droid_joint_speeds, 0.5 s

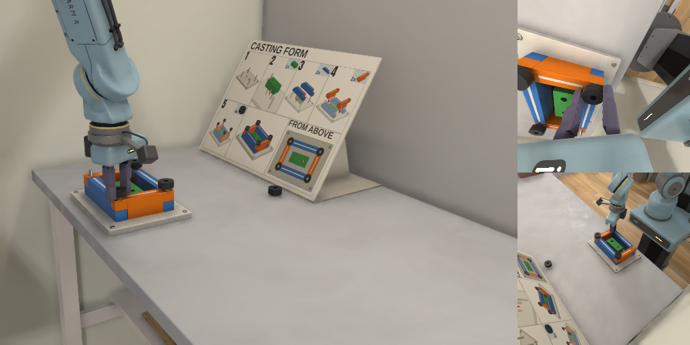R joints 29 26 32 138 -42 28 -94, 393 -14 68, 0 0 -100, -87 -49 0, 28. Torso joints 500. Camera 87 -837 390, 57 76 -31, 81 -59 4

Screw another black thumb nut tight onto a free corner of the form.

[-0.54, -0.08, -0.55, 0.00, 0.61, -0.13, 1.73, 1.00, 0.000]
